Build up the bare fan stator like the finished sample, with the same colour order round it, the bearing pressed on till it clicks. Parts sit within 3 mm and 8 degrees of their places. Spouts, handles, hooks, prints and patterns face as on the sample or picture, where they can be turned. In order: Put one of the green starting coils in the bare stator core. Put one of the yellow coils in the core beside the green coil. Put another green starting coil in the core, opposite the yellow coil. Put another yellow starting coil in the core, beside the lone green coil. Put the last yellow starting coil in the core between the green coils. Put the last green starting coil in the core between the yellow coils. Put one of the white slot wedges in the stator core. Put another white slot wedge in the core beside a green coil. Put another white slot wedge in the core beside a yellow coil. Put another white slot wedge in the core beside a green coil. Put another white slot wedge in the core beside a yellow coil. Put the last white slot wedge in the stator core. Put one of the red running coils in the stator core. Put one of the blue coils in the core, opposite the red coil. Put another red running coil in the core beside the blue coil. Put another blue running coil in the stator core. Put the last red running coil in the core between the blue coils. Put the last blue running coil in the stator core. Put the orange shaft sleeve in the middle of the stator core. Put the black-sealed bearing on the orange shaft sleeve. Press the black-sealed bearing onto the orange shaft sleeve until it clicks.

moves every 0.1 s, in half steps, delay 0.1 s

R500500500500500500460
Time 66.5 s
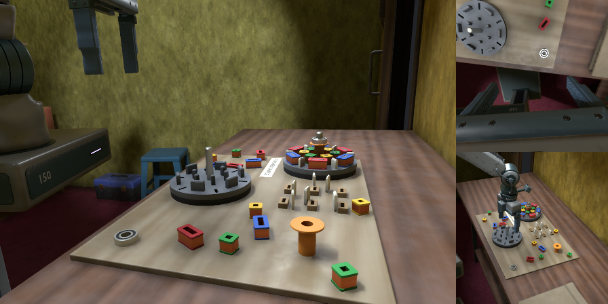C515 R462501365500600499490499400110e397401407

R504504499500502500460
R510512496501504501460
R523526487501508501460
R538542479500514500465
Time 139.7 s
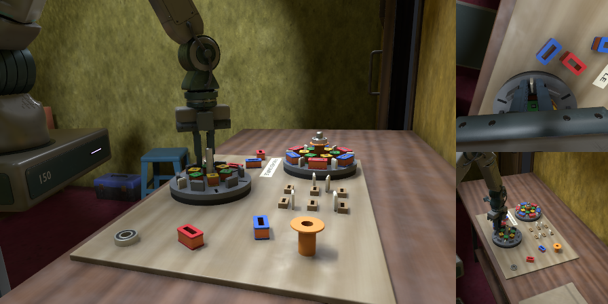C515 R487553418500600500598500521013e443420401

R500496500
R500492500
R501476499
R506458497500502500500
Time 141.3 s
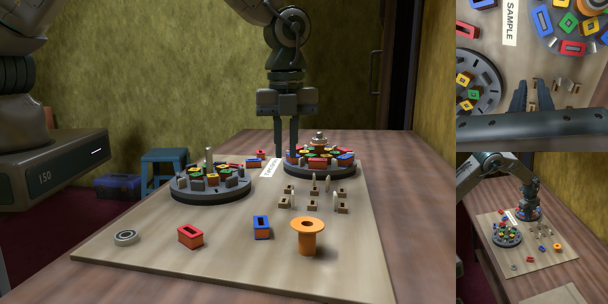C515 R532546400500600500599500486016e460439393

R553518479500514500500
R535512488499510499500
R517506492
hold
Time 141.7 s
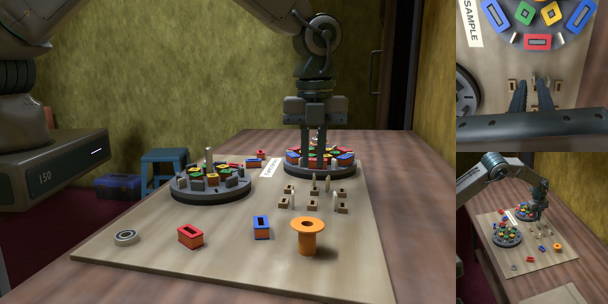C515 R541549397500600500598500478016e465446393

hold
hold
R499508501
R500516500
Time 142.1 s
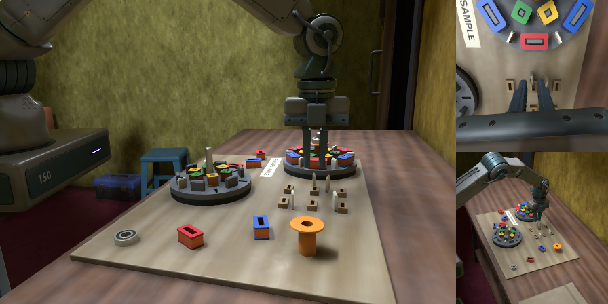C515 R541549396500600500598500478016e465446393

R499524499
R500526500
R500522500
R500516500
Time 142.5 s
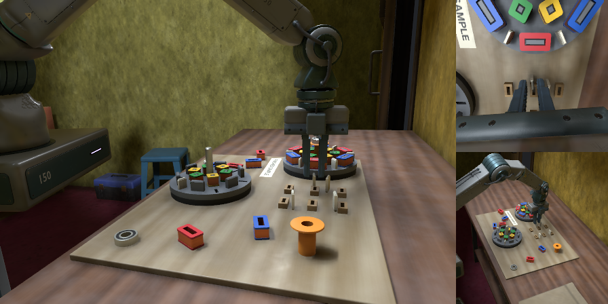C515 R541554396500600500598500478016e467449393

R500508500
hold
hold
R500500500500500500484
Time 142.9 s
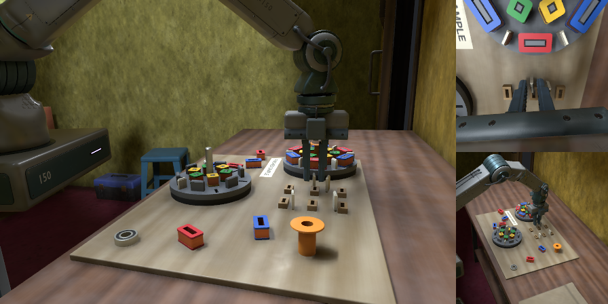C515 R541555396500600500598500478016e467449393

hold
hold
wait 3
R500490500
R500478500
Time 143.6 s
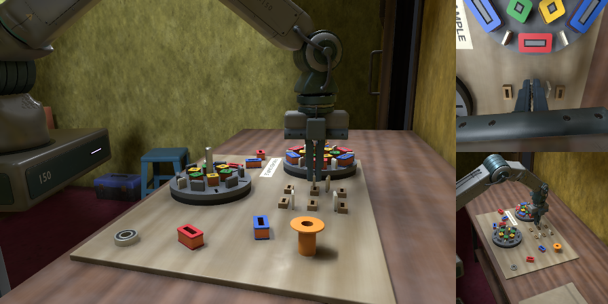C515 R541555396500600500598500478004e467449393

R499454501
R493436504500504500500
R478426509500512500500
R461432516501522501500
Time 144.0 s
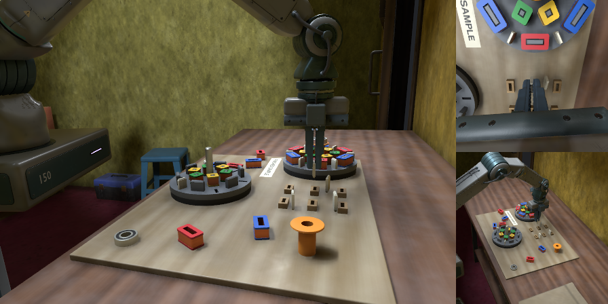C515 R540545397501600499597499476004e462442394

R441450524501530501500
R423468531500536500500
R409486539499538501500
R403498542499538501500
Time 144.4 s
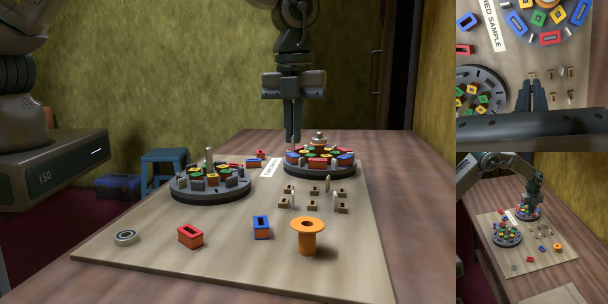C515 R527536402501600500590499456004e452428398

R407510541501538501500
R415520537501538501500
R429532529501534501500
R448540523499528501500
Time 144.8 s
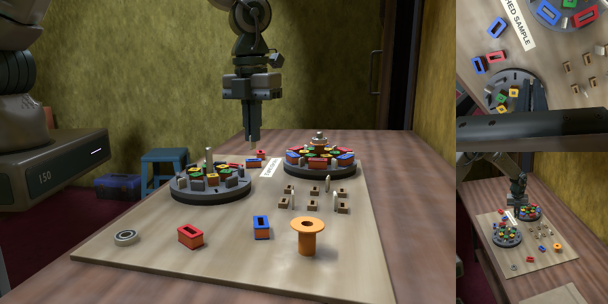C515 R509539411500600500575500433004e444421404

R471542513499518501500
R487538506500508500500
R496528501
R499516499
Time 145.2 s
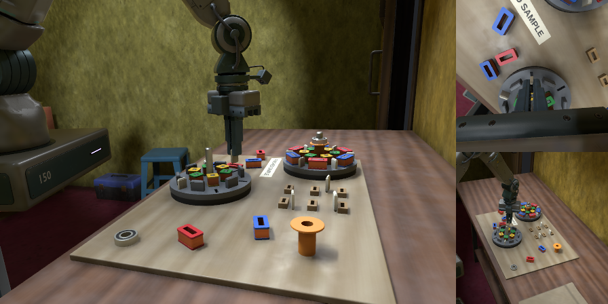C515 R503547413500600500567500425004e446422406

R500506500
hold
hold
R500502500
R501508501
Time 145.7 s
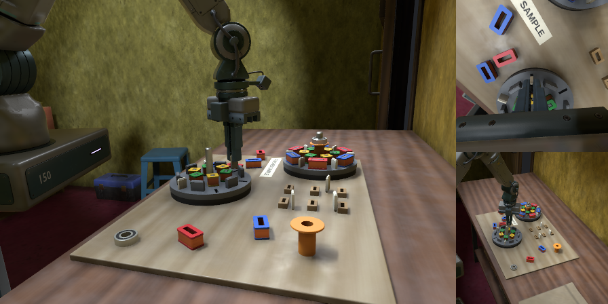C515 R503548413500600500567500426004e447423406

R501512501
R500512500
R499512499
R499512499
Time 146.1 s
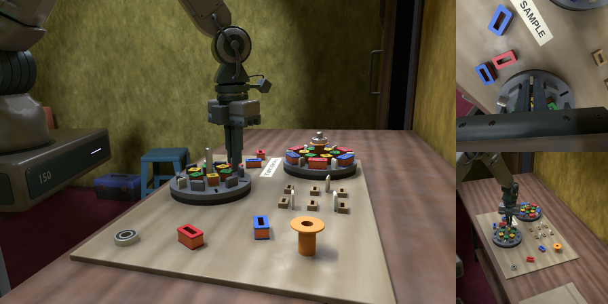C515 R503550413500600500567500426004e448424406

hold
hold
hold
R500506500
R500510500
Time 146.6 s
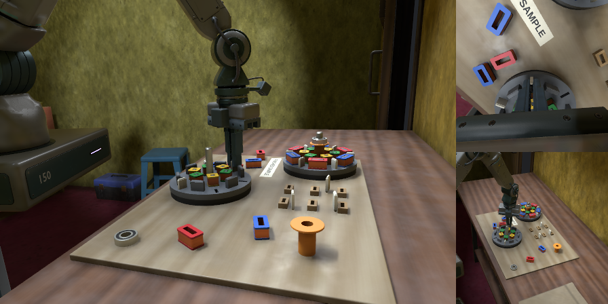C515 R503551413500600500567500426004e449424406

R500514500
R500514500
hold
hold
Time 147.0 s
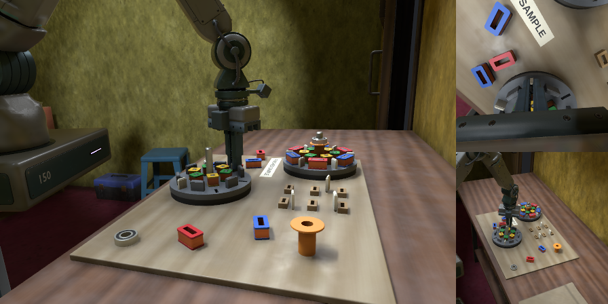C515 R503553413500600500567500426004e450425406

R500500500
hold
hold
hold
R500500500500500500510
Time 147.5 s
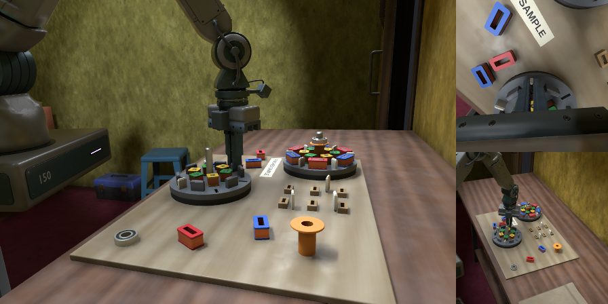C515 R503553413500600500567500426004e450425406

R500500500500500500509
hold
hold
R500498500
R500492500
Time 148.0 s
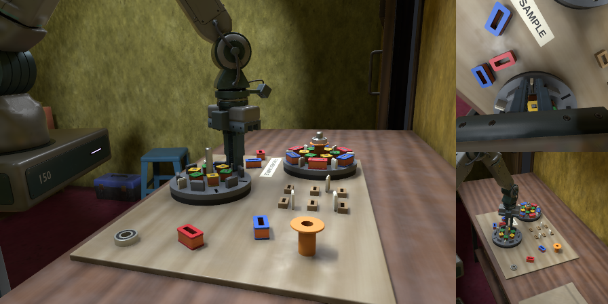C515 R503552413500600500567500426013e450425406

R501480499
R503460497500498500500
R512448495500496500500
R525452489500492500500
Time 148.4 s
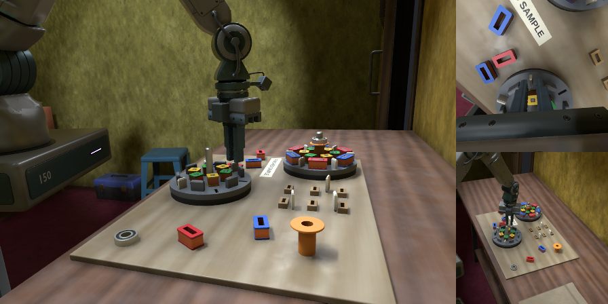C515 R504545413500600500568500427013e446422406

R544468480500486500506
R565484468500482500500
R583496460501480501500
R594506455500478500500
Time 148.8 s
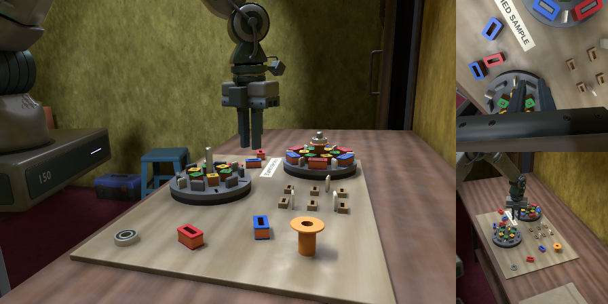C515 R516541407500600500576500435019e450426401

R599514454500478500500
R599520454500478500500
R593526457501478499500
R581528462500480497500
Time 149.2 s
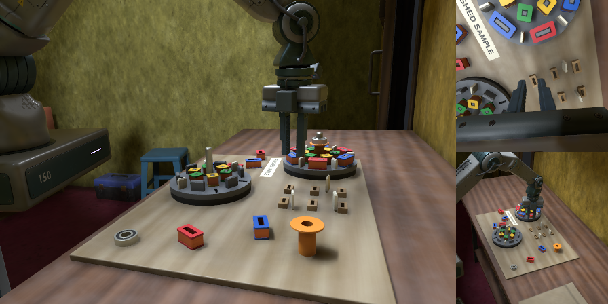C515 R536544397499600500585501448019e462440395

R564526469500482497500
R544518480499486499500
R525510489500492500500
R510502496
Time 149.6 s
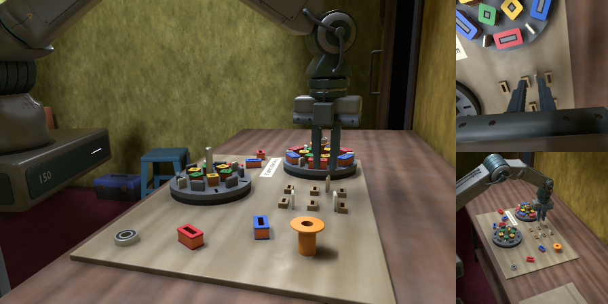C515 R546548392500600500590500456019e468450393

hold
R500500500
hold
R500504500
R500510500
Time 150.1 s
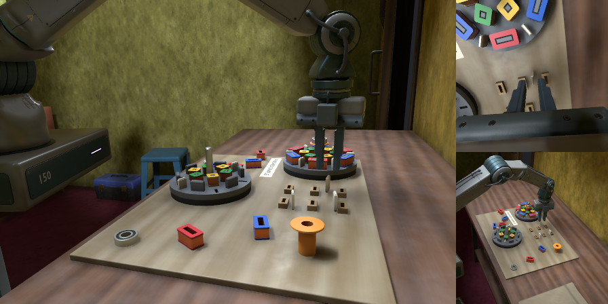C515 R546549392500600500590500456019e468451393

R500520500500502500500
R500526500
R500526500
R499520499
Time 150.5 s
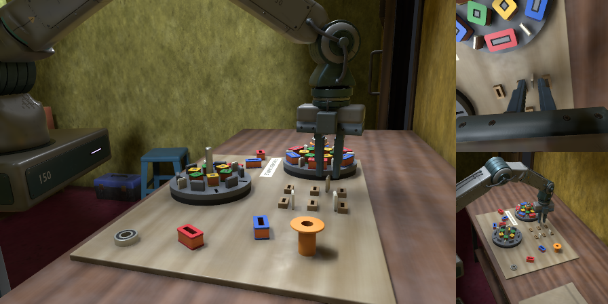C515 R546553392500600500590500456019e469453393

R499514499
hold
R500502500
R500500500499500499481
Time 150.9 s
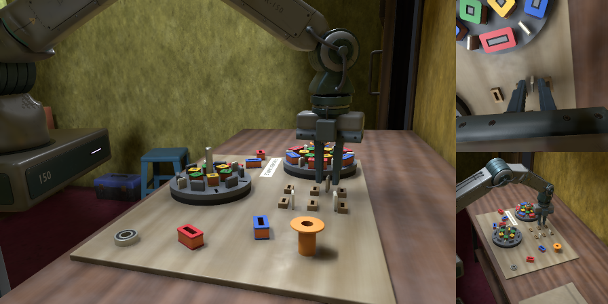C515 R546555392500600500590500456019e470454393

hold
R500500500500500500500
hold
hold
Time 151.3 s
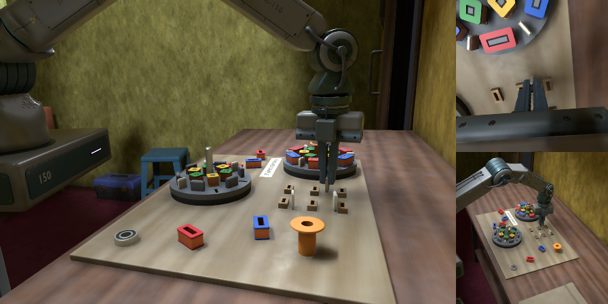C515 R546555392500600500590500456004e470454393

hold
R500494500
R500488500500502500500
R500476500500508500500
R497466500500518500500
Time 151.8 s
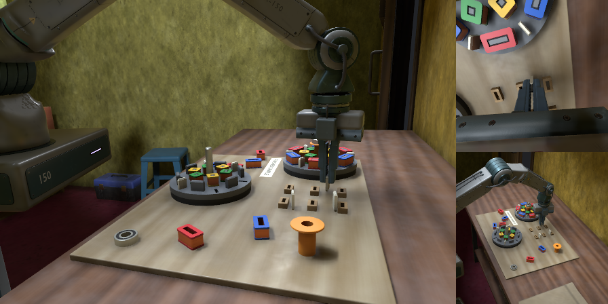C515 R546554392500600500589500455004e469453393

R490456501500528500500
R480454502500536500500
R471458504500540500500
R463464504499540501500
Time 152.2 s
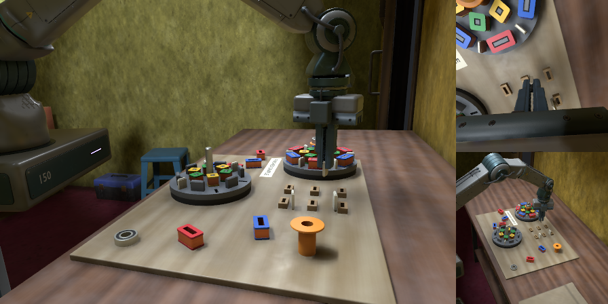C515 R543545392501600500578500437004e465445395

R457476503499540501500
R453486505500540500500
R453494505501542501500
R453498505501542501500
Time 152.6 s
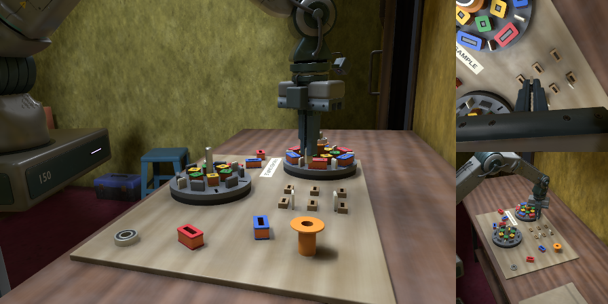C515 R535541393500600500557500418004e459436398

R453502505500542500500
R453502505500540500500
R453506505499540501500
R453512505499540501500
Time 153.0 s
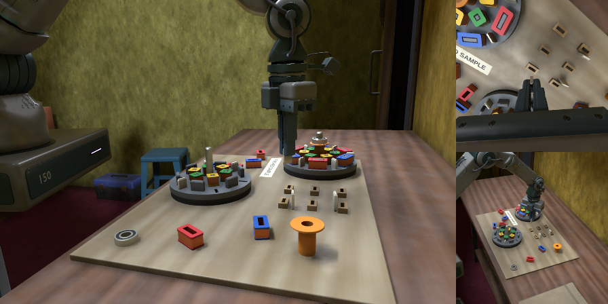C515 R525541395500600500530500405004e454430401

R453516505500542500500
R453516505500542500500
R453518505500540500500
R454518506500540500500
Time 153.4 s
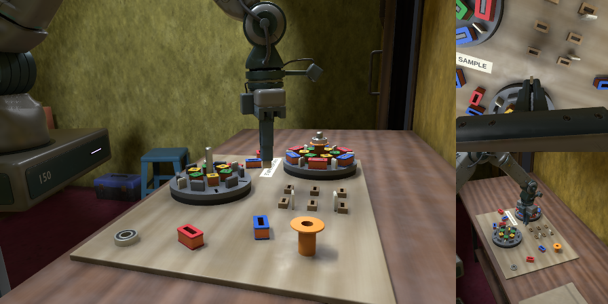C515 R515545395500600500501500400004e451426404

R459516505500540500500
R467512503500536500500
R477508502499528501500
R486506502500518500500
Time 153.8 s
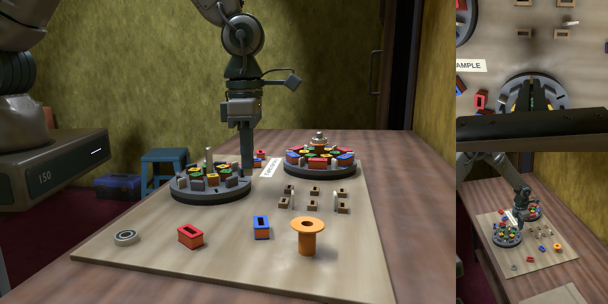C515 R508548397501600500475500403004e449424407

R493504501501508501500
hold
R500500500500500500500
hold
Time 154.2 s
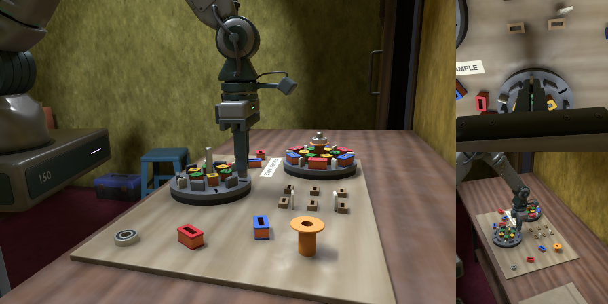C515 R506548397500600500469500405004e449424407

hold
R500504500
R500508500
R500512500
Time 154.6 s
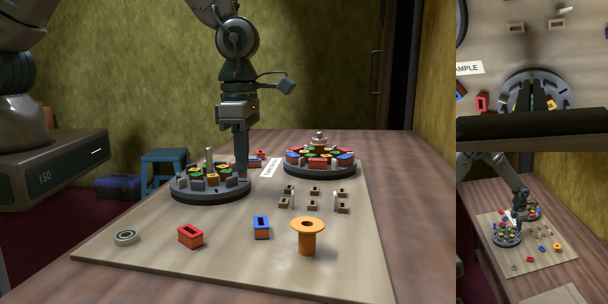C515 R506549397500600500469500405004e449424407

R500512500
R500512500
R500510500
hold
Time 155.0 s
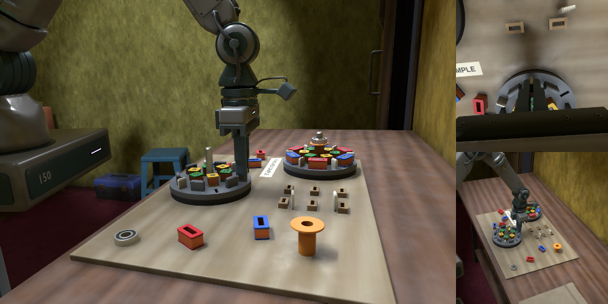C515 R506551397500600500469500405004e451426407

hold
hold
R500506500
R500510500
R500512500
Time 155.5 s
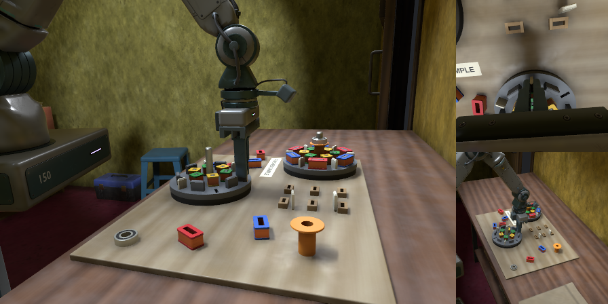C515 R506552397500600500469500405004e451426407

R500510500
hold
hold
R500500500
hold
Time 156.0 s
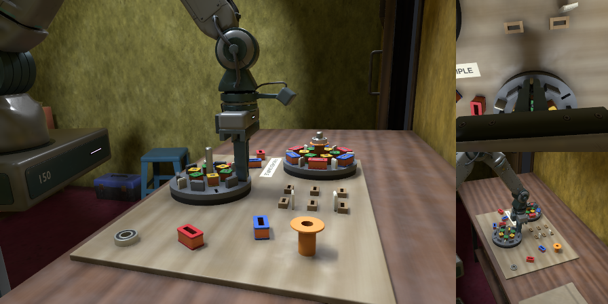C515 R506553397500600500469500405004e451426407

hold
hold
R500500500500500500510
R500500500500500500509
hold
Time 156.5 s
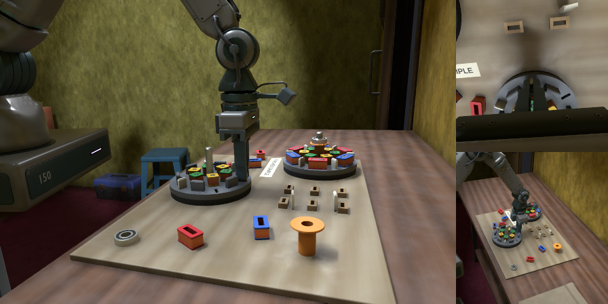C515 R506553397500600500469500405014e451426407

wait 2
R500496500
R501490499500504500500
R501476499500510500500
R501464499500520500500
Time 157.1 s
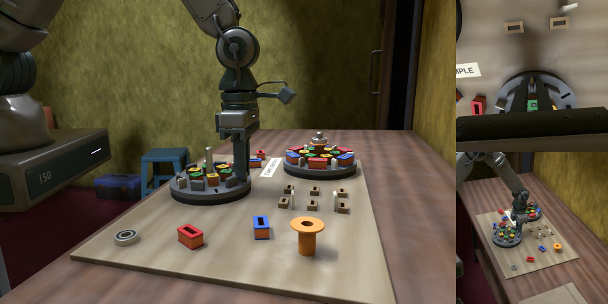C515 R506551397500600500467500405013e450425407

R503454500500528500500
R509454495500536500500
R516460488500538500500
R526468482500540500506
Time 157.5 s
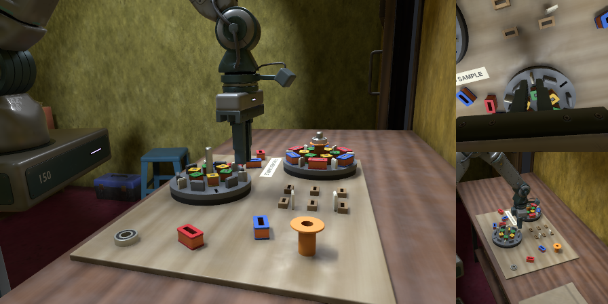C515 R508543396500600500448500414013e447422410

R535478476500540500500
R544490471499540501500
R547498468500538500500
R547502468500538500500
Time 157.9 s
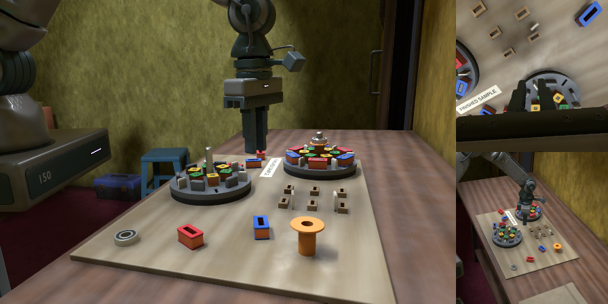C515 R515539391500600500426500432019e451425410

R547502466500540500500
R547506468500540500500
R550512469500540500500
R547518468500538500500
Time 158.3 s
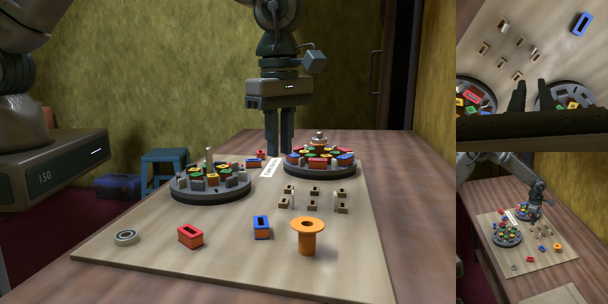C515 R525539384500600500411500455019e458433409

R547522468500538500500
R547526468499538499500
R548526467499540499500
R545524470500540500500
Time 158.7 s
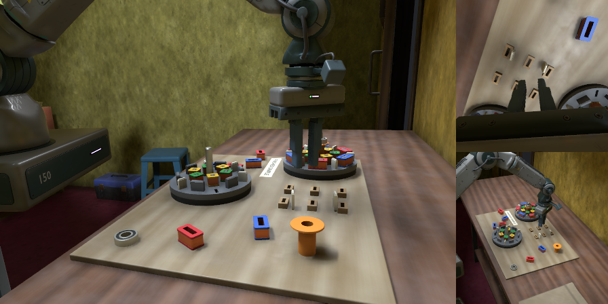C515 R534544378500600500402500481019e466443407

R540522472500538500500
R529518479499532499500
R521512487499524499500
R512504492500514500500
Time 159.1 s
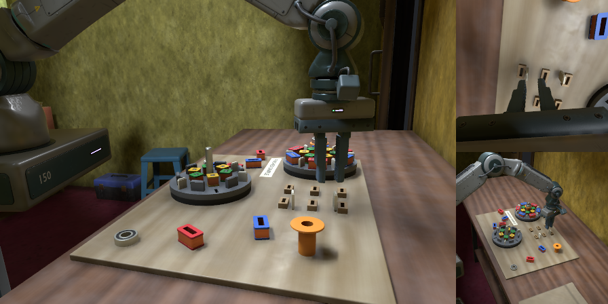C515 R542548372500600500400500507019e470451405

R504502496500506500500
hold
hold
hold
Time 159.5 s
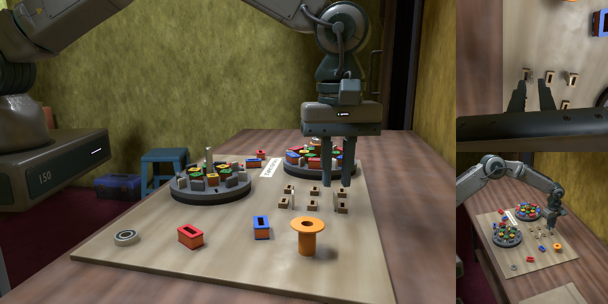C515 R543549372500600500401500511019e471452405

R501504501500508500500
R501508501500516500500
R499510501500522500500
R500512500500520500500
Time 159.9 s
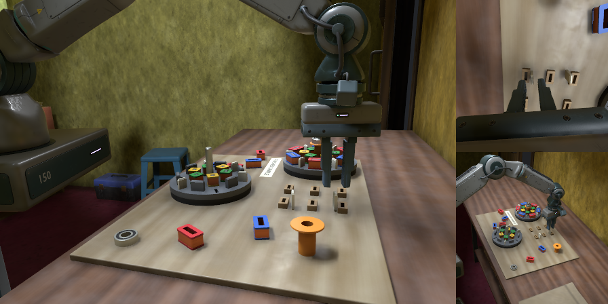C515 R543550372500600500402500518019e471453406

R499518499500514500500
R500524500
R500524500
R499518501
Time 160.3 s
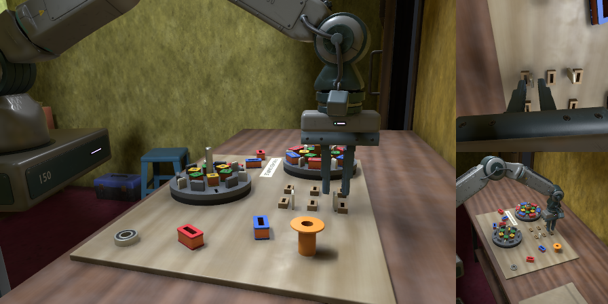C515 R543554372499600500404499526019e473455406

hold
hold
hold
R501500499500500500481
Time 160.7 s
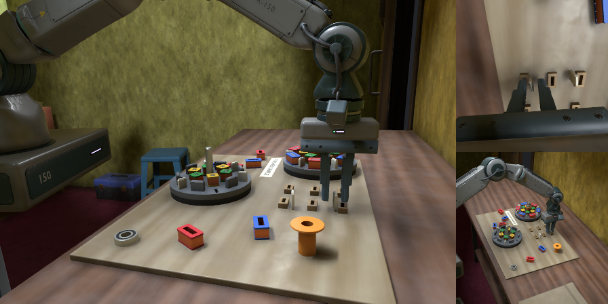C515 R543555372500600500404500526019e473456406

hold
hold
hold
hold
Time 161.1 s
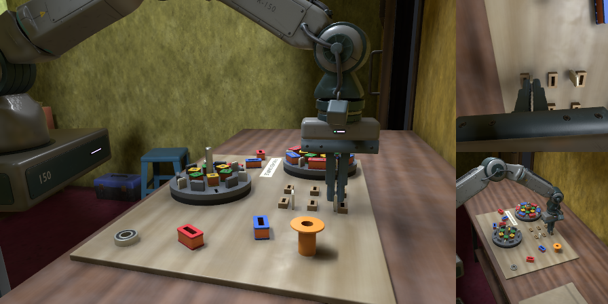C515 R543555372500600500404500526004e473456406

hold
R500490500
R499478501
R497456500500498500500
R493440501500496500500
R478430506500492500500
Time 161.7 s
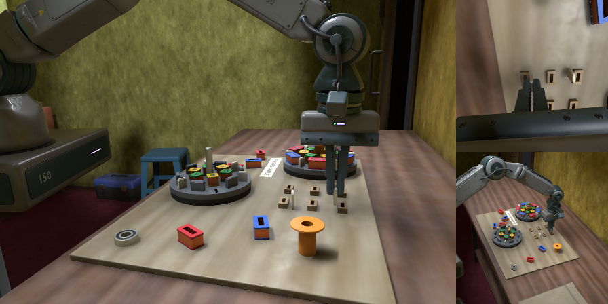C515 R543549372500600500403500525004e471451406

R461432511500488500500
R438446518500482500500
R420464521500478500500
R407482525500476500500
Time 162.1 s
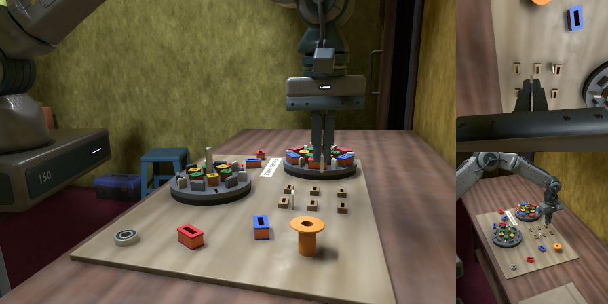C515 R533537375500600500401500516004e461436410

R402494526501476501500
R399504529501476501500
R400508526501476501500
R402516526500476500500
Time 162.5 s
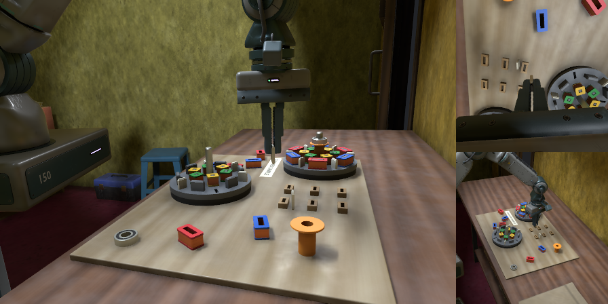C515 R513536380500600500400500498004e449424411

R411526524499476501500
R428534519499480501500
R448538514501484501500
R470538508501490501500
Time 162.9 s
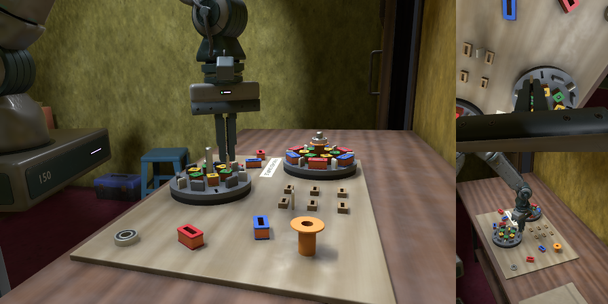C515 R497542385500600500401500483004e443419411

R486532502
R496522501500498500500
R500514500
hold
